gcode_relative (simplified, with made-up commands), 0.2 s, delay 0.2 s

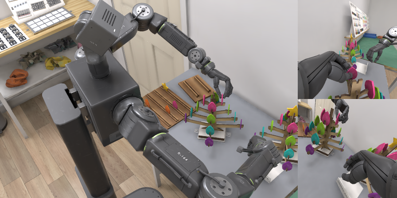R 448 -322 142, -10 27 -96, 78 62 10, 14, tips 10 28 104, 18 54 105, 4 54 105, -10 61 102, -23 63 92. L 496 -97 235, -35 -57 -74, -81 59 -6, 0, tips 11 -32 104, 19 -44 105, 3 -45 106, -11 -61 102, -23 -63 92. Base. Camera -123 -820 1139, 27 68 -69, 87 -48 -13

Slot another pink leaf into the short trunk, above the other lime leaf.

T1 G91 G1 X0.0 Y0.0 Z0.0 A0.0 B0.0 C0.0 S14.0
T2 G91 G1 X0.1 Y-0.3 Z-1.5 A0.0 B0.0 C0.0 S0.4
